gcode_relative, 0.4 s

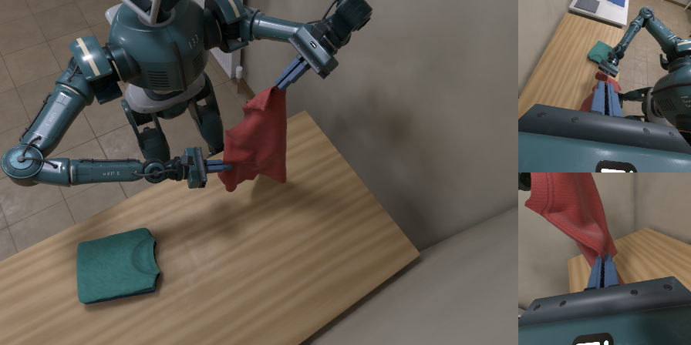R 437 -8 1077, 31 92 -22, 95 -32 0, 3. L 445 132 1374, 1 -77 -64, -100 -2 1, 3. Base. Camera 846 -243 2010, -33 29 -90, 53 85 8

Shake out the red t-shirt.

T1 G91 G1 X3.5 Y-33.0 Z39.6 A-7.5 B2.4 C4.0 S5.2
T2 G91 G1 X-0.8 Y21.0 Z-2.3 A0.8 B-0.3 C-0.3 S1.3
